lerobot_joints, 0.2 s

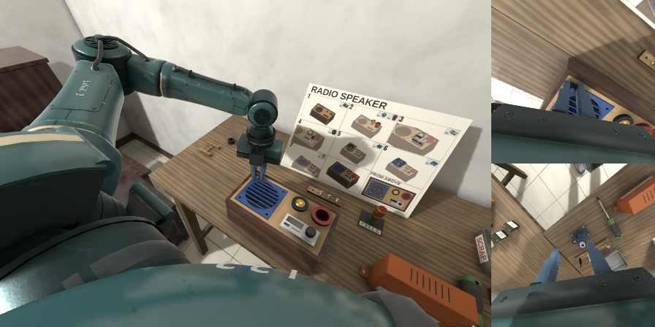R joints 118 90 -97 114 -81 108 -133, 334 -435 1063, 1 0 -100, 36 93 1, 49. L joints 103 56 -114 116 90 -75 -101, 404 240 914, 0 0 -100, 35 -94 0, 13. Torso joints 390. Base. Head 37 45. Camera 94 49 1320, 56 43 -71, 61 -80 0
{"right_j1.pos": 118.0, "right_j2.pos": 90.1, "right_j3.pos": -97.5, "right_j4.pos": 114.0, "right_j5.pos": -81.3, "right_j6.pos": 108.3, "right_j7.pos": -133.4, "right_grip.pos": 44, "left_j1.pos": 102.7, "left_j2.pos": 56.2, "left_j3.pos": -113.7, "left_j4.pos": 116.2, "left_j5.pos": 90.4, "left_j6.pos": -75.2, "left_j7.pos": -101.0, "left_grip.pos": 12, "t1.pos": 389.6, "forward.pos": 0.0, "left.pos": 0.0, "turn_left.pos": 0.0, "pan.pos": 37.3, "tilt.pos": 45.0}

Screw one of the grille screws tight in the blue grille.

{"right_j1.pos": 118.1, "right_j2.pos": 90.0, "right_j3.pos": -97.4, "right_j4.pos": 113.9, "right_j5.pos": -81.3, "right_j6.pos": 108.4, "right_j7.pos": -133.3, "right_grip.pos": 44, "left_j1.pos": 102.9, "left_j2.pos": 56.8, "left_j3.pos": -114.0, "left_j4.pos": 116.2, "left_j5.pos": 90.8, "left_j6.pos": -75.1, "left_j7.pos": -71.6, "left_grip.pos": 21, "t1.pos": 389.3, "forward.pos": 0.1, "left.pos": -0.1, "turn_left.pos": 0.0, "pan.pos": 37.2, "tilt.pos": 45.0}
